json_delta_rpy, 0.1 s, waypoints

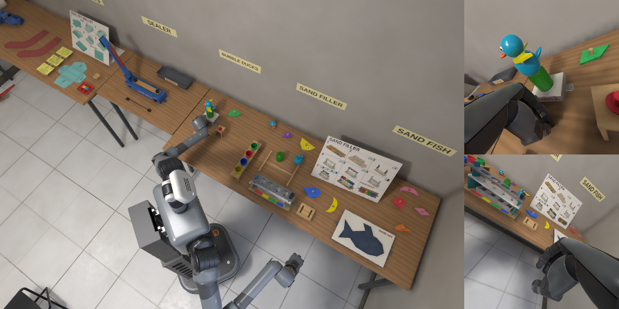R 434 -357 151, -1 0 -100, 92 39 -1, 22, tips 17 27 123, 25 66 125, 6 66 125, -13 40 67. L 363 688 37, 2 -1 -100, -33 -94 0, 10, tips 17 -31 123, 24 -57 125, 6 -58 125, -13 -41 59. Base. Camera 140 -463 1798, 15 44 -89, 91 -41 -5

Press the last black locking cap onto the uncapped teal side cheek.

{"right": {"position": {"x": -0.6, "y": -0.6, "z": -0.4}, "rotation": {"roll": -0.2, "pitch": 0.0, "yaw": 0.1}, "grip": 0.24, "thumb": {"thumb_x": 0.0, "thumb_y": 0.1, "thumb_z": 0.0}, "index": {"index_x": 0.1, "index_y": 0.0, "index_z": 0.0}, "middle": {"middle_x": 0.0, "middle_y": 0.1, "middle_z": 0.0}, "ring": {"ring_x": -0.2, "ring_y": 0.0, "ring_z": 0.1}}, "left": {"position": {"x": 2.3, "y": -11.2, "z": 55.5}, "rotation": {"roll": -0.1, "pitch": 0.5, "yaw": 0.1}, "grip": 0.00, "thumb": {"thumb_x": 2.9, "thumb_y": -24.6, "thumb_z": -9.5}, "index": {"index_x": -1.0, "index_y": 15.1, "index_z": -6.0}, "middle": {"middle_x": 0.0, "middle_y": 11.9, "middle_z": -5.5}, "ring": {"ring_x": 0.0, "ring_y": -0.9, "ring_z": -2.0}}}
